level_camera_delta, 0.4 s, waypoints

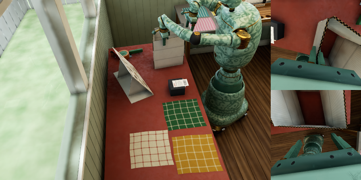R 332 1071 1774, -20 98 -3, -15 0 99, 100. L 112 1100 1637, -1 100 3, -16 -3 99, 3. Base. Camera 1353, -8 70 71, 99 11 0

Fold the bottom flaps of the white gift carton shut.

R500504500500500500500 L500500500500500501497 B500500500
